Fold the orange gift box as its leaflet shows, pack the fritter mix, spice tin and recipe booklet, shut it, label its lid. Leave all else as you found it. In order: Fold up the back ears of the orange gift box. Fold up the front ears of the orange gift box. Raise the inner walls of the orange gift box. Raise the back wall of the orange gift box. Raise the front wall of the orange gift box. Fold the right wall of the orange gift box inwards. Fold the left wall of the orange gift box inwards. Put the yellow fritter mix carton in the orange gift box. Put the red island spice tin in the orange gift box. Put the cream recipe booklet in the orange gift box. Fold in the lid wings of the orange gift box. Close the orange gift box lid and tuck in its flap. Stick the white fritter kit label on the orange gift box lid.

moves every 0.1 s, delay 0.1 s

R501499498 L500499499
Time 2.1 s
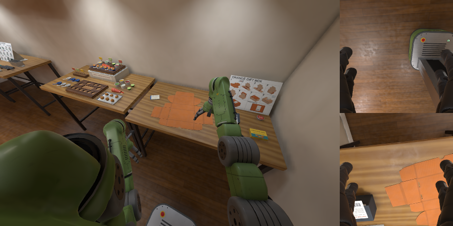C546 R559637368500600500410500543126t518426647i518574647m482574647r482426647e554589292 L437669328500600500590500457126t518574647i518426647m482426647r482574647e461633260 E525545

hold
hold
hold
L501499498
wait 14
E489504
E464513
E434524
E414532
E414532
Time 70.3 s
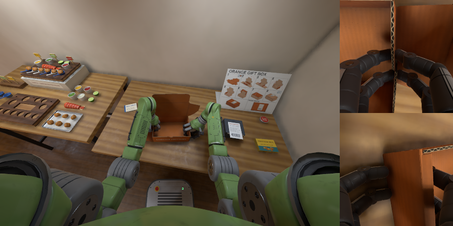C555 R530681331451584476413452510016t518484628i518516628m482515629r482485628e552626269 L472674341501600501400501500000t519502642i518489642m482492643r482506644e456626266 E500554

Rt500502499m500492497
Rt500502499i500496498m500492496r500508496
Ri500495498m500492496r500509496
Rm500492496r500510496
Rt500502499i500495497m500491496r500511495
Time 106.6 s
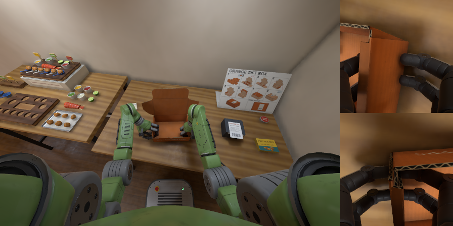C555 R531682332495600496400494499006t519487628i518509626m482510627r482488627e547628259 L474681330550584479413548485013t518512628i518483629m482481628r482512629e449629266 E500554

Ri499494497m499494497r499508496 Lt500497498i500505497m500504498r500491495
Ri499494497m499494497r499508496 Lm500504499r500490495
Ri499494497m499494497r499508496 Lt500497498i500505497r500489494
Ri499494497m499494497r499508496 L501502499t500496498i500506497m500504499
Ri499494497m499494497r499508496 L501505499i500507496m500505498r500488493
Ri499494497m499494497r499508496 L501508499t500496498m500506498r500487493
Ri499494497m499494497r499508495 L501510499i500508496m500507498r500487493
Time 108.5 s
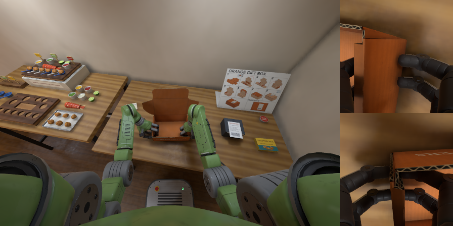C555 R531682334494600497400494500006t519488627i518509626m482510627r482488627e547628261 L474682333548586483412547488009t518509625i518484627m482482626r482509625e449630268 E500554

L503523497
Rm499493497r499509495
Rr499509495
Ri499494497m499494497
Ri499494497m499494497 Li500511495r500488496
Ri499494497m499494497 Lt500496500
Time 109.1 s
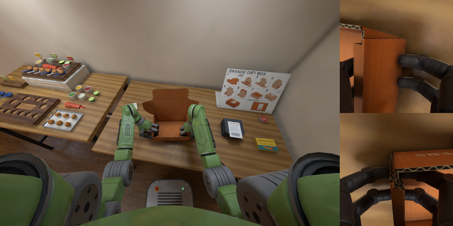C555 R531682334494600497400494500006t518488628i518509626m482510627r482488627e547628261 L474682333548586483412547488009t518509624i518484627m482482626r482509625e449631268 E500554

Ri499494497m499494497 Lm500510496
Ri499494497m499494497r499508496
Ri499494497m499494497r499508496
Ri499495497m499494497r499508495 Lt500497500i500509495m500509497r500490497
Ri499495497m499494497r499508495 L502515496t500499500i500504498m500504499r500496499
Ri499495497m499494497r499508495 L500506496t500501500i500500501m500500501r500500501
Ri499495497m499494497 L500500496i500499500m500499500r500501500
Ri499494497m499494497r499508496 L501495497t500502500i500499500m500499500r500501500
Ri499494497m499493497r499508496 L501492498t500503500i500498499m500498500r500502500
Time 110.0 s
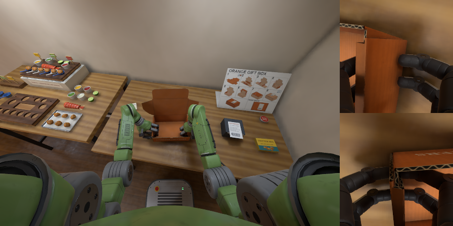C555 R531682332494600496400494500006t518488628i518509626m482510627r482488627e547627259 L474681330549585481413547486012t518510624i518482628m482480627r482510626e449629266 E500554

Ri499494497m499493497r499508496 L502490499t500506501i500496499m500495500r500505500
Ri499494497m499493497r499508496 L502493499t500510503i500492501m500492502r500513503
Ri499494497m499494497r499508496 Lt500510505i500492502m500491503r500515504
Ri499494497m499493497r499508496 Lt500508504i500493502m500492504r500510504
Ri499494497m499494497r499508496 Li500497501m500494503r500504502
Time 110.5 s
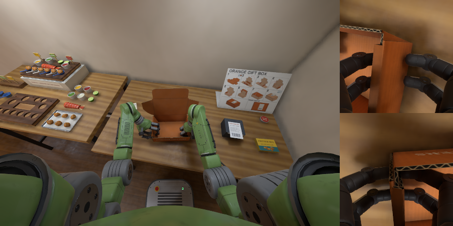C555 R531682332494600496400494500006t518488628i518509626m482510627r482488627e547628259 L474678330550584479414548485034t518522629i518473630m482469630r482525629e449628266 E500554

Ri499494497m499494497r499508496 Lt500503501i500500501r500500501
Ri499494497m499494497r499508496
Ri499494497m499494497r499508496 Lm500502500
Rt500502499i499496498m499495498r499506497 Lt500496500i500499500m500504499r500497500
Rt500501499i500499499m500498499r500502499 L500501499i500499500m500506499r500496500
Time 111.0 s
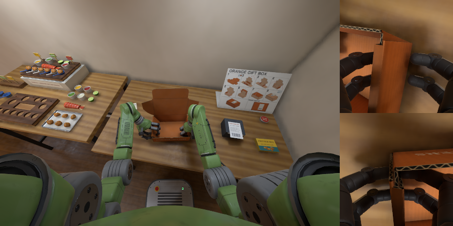C555 R531682332494600496400494500006t518488628i518509626m482510627r482488627e547628259 L474678330550584479414548484036t518523630i518471631m482468631r482524630e449628266 E500554

Rt500499500i500501500m500501500r500499500 L500502499i500500499m500500499r500496501
Rt500498500 L500502499i500501500m500499500r500496501
R500501499499500502500t500498500i500502500m500502500r500498500 L500502499r500495500
R501498500496500507500t500497500i500503500m500503500r500497500 L500502499r500495499
R502495501494499513500t500493501i500508501m500508501r500492501 Lt500499501r500495500
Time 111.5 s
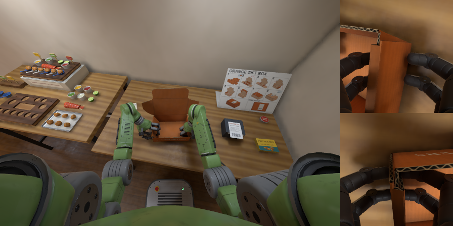C555 R531682332487599492401487500013t518484628i518513626m482514627r482486627e547627260 L474679330550584479414548485034t518521630i518471631m482467631r482517630e449629266 E500554

R502494501493500515500t500493502i500511504m500511503r500492503 L500501499r500495500
R501494500493501516500t500494502i500512504m500511503 L500502499t500499500r500495500
R501495499492502516500t500497502i500510504m500509503 Lt500498500r500501500
R501497499492502515500i500503501r500498501 L499501499r500501500
R501498499492502515500i500499500m500502501 L499501499r500502500
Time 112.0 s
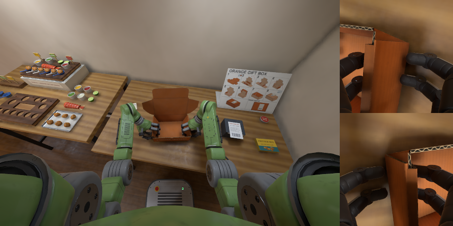C555 R531679332462590481408462505033t518477630i518526631m482528631r482478630e551625267 L474680330550584479414548484032t518519631i518471631m482467631r482515631e449629266 E500554

R501498498493503513500i500497500 L499501499t500499500
R500498498496502508500m500498500r500499501 Lt500498500
Rm500497500
Ri500498499m500496499
Ri500498499m500496499 Lt500499500
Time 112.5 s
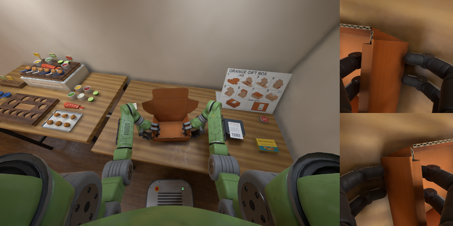C555 R530678332450583476413451510031t518477631i518524631m482527632r482477631e552625270 L474680330550584479414548484030t518517631i518471631m482467631r482515631e449629266 E500554

Ri500498499m500496499
Rm500496499
Rm500496499 Lt500504500m500501500r500499500
Ri500499500m500496498 L500500499t500499498i500509497m500509498r500492497
Ri500501500 Lt500492494i500518492m500519493r500484490
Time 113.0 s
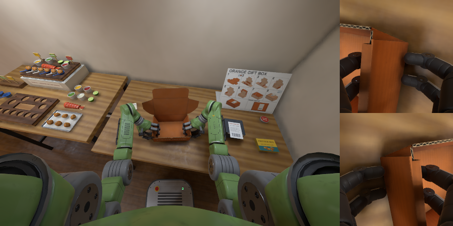C555 R530679332451584476413451510029t518477631i518522630m482524631r482477631e552625270 L474680330550584479414548484030t518518630i518472631m482469631r482513630e449629266 E500554

Ri500501500 Lt500485491i500526486m500526487r500477484
Li500522487m500522488
Lt500494497i500517491m500514493r500482488
Lt500496498
Rt500505500i500495500m500500501r500505500
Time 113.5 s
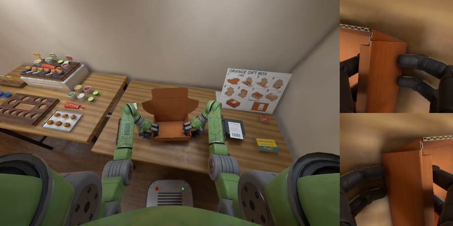C555 R530678332451584476413451510030t518477631i518523630m482522630r482477631e552625270 L474680330550584479413547485009t518508625i518483627m482482627r482508627e449629266 E500554

R500501499 L500500499
Ri500495500r500505500 Li500515491
R500501499t500503500i500501500r500505500 L500500499
R500502499r500501500 L500501499
Rt500498500i500499500
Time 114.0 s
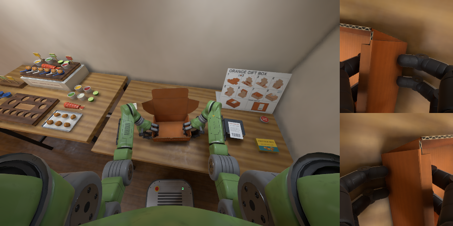C555 R530679332451584476413451510023t518483631i518521631m482523631r482482631e552625270 L474680330550584479413547485009t518508625i518483627m482482627r482508627e449629266 E500554

R499502499t500503497i500488495m500489495r500510495
Rt500510493i500479488m500480489r500520488
R499501499t500516490i500474483m500474484r500527482 Lm500514493
Rt500513493i500481488m500482490
Rm500485492
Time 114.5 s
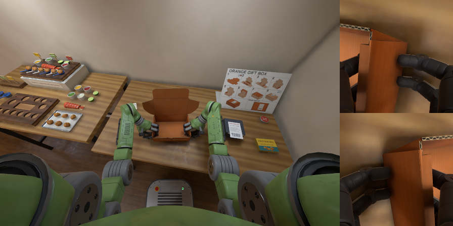C555 R531680332452584476412453510010t518487626i518512628m482512627r482486628e552625270 L474680330549585479413547485009t518508624i518483627m482482627r482508626e449629266 E500554

Rt501510496r500522487
Ri500481486m500484490r500520489
R498499499i500480485m500483489r500519490
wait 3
Rt500507497i500480484m500483488r500519492
hold
hold
R499503499 L502504498
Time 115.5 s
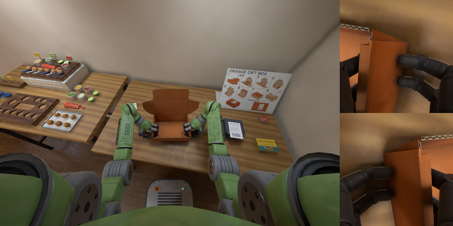C555 R531680332452585476412453510008t519489625i518512629m482513628r482487626e552625270 L474680330549585479413547485009t518508624i518483627m482482627r482509626e449629266 E500554

R499507499 L502508498
R499510499t500507499i500480483r500518493 L502512498t500496499m500514492r500482489
R500514499 L502515499t500497500
R500518499t500507498i500481486r500519490 L502519499t500496499m500513493
R500521499 L502522499t500497500
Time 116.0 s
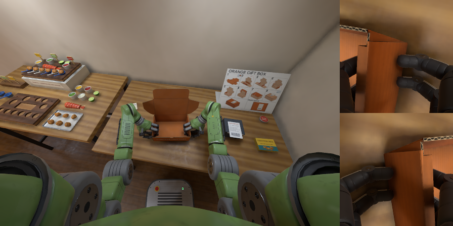C555 R531682334452585478412453509008t519490624i518513628m482514627r482489625e553627273 L474682333549585481413547486009t518507622i518483626m482481626r482508625e449630270 E500554

R500521499 Lr500483491
hold
R500520499496500503500r500517493 L502521498r500485494
hold
Lt500498502
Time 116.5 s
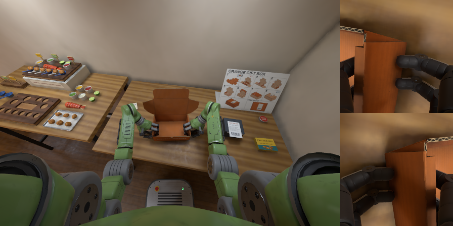C555 R531682336453585479412453508008t519490623i518514628m482514627r482489623e553627275 L474682334549585482413547487008t518507622i518483626m482481625r482507622e449631270 E500554

hold
R500520499t500504501i500482489m500484491r500515495 Lt500499503i500513494m500512496r500487496
R500521499t500502503i500485492m500487494r500512498 L502521498t500501504i500510496m500508498r500490499
R500522499t500501503i500488493m500490495r500510499 L502522498t500503504i500508497m500506499r500492500
Rt500499503i500489494m500491496r500508500 Lt500504505i500506498m500505500r500494501
Rt500499504i500490496m500492497r500506501 Li500505499m500504500r500495502
Rt500498504i500491496m500493498 Lt500502501i500504499m500504500r500496503
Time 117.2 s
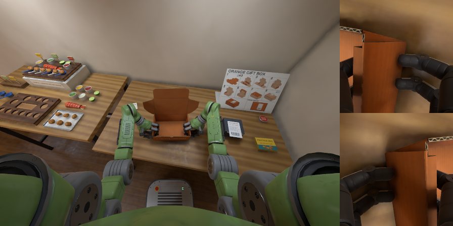C554 R531682336453586480412453508009t519489625i518514628m482515627r482489623e553627274 L474682334549585483413548487013t518511627i518482627m482478626r482506622e449631270 E500554

Ri500492496r500505502 Lt500502500i500503499m500503500r500498503
Ri500492496m500493498 Lt500504502i500499501m500500502r500501506
Rm500494498r500504502 Lt500506503i500495502m500498503r500504507
Ri500493497 Lm500500502
Rm500494499r500504503 L503519497t500502501i500497501
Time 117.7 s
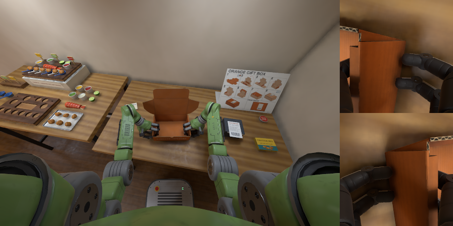C555 R531682336452586480412453508011t519488627i518514628m482516627r482489623e553627273 L474683334550585484413548487021t518516629i518479629m482469629r482506623e449631269 E500554

Li500499500r500504505
Rt500498501i500495498m500496500r500502504
Rt500495502i500499500m500500501r500498505
Ri500500501m500500501r500498506
Ri500499500
Rm500496500
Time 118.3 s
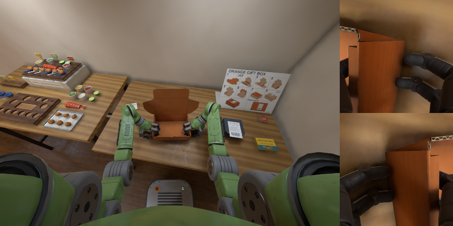C555 R531682335452586481412453508017t519483629i518515629m482522629r482490623e553627273 L474683333550585484413548487024t518517629i518477629m482468629r482506624e449631269 E500554

hold
Rr500497505
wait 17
R499514497 L503513497
R499508497 L503508497
R499503497 L503502497
R500499497i500499499 L502498497
R500499497 L502498498
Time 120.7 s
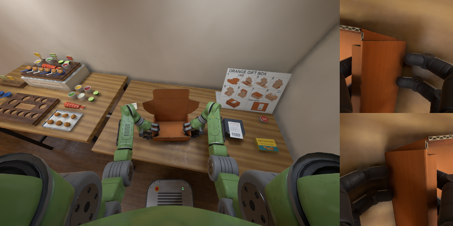C555 R531681333452585478413452509017t519483629i518515629m482519629r482487627e553626270 L474681331550585481413548486024t518517629i518477629m482471629r482509627e449630266 E500554

Rt500501500r500501501 Lt500498499i500503499m500504499r500497500
Ri500498498m500498499r500502500 Li500504499m500504499
Ri500497498m500497499r500503499 Lt500497499m500504499r500495499
Rt500501499 Li500504498m500504499r500495498
Rt500501499i500496498m500497499r500504499 Lt500498499i500505498m500504499r500494497
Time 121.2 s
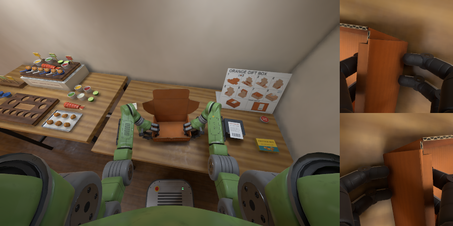C555 R531681332451584476413452510015t519484629i518515629m482516628r482486628e553626270 L474681330550584479414548485019t518514628i518479629m482476629r482511629e449630266 E500554

Rt500502499i500496498m500497499r500505498 Lt500499500r500494498
Ri500495497m500496498r500506498
Rt500502499i500495497m500496498r500507497
Rt500502499i500494497m500495498r500508497 Li500502499
hold
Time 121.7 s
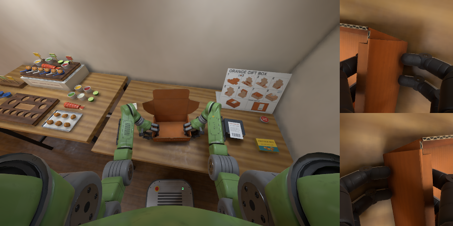C555 R531681332451584476413452510011t519486627i518513628m482514627r482486628e553626270 L474681330550584480413548485016t518513628i518481628m482478628r482510629e449630266 E500554

hold
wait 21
R500504498 L501504498
R500506498 L502506498
R501508499 L503508498t500501500i500499500m500499501r500496499
R501510499 L503510499t500502501m500499501r500497500
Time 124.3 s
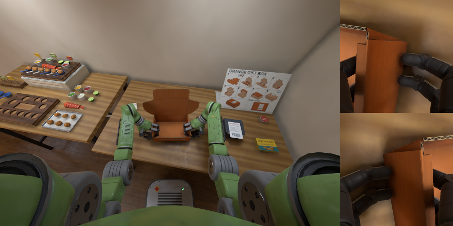C555 R531681333451584477413452510011t519487627i518513628m482515627r482486628e553626271 L474681331550584480413548485016t518513628i518481628m482477628r482510628e449630267 E500554

R501510499 L503510499
hold
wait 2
Rt500502499i500492495m500493497r500509496
R500510499t500507496i500484490m500485492r500517491
Rt500510495i500481487m500482489r500521488
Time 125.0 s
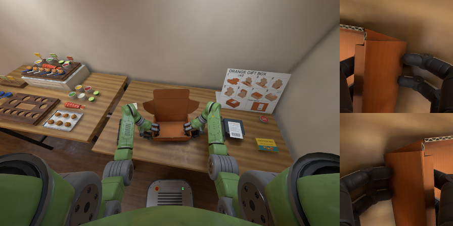C555 R531682334452585478412453509010t519487627i518513628m482514627r482487627e553627272 L474682332550585481413547485020t518515629i518479629m482474629r482509627e449631268 E500554

hold
L504510499
R500511499
R500513499 L503513499
R500516499 L503516499
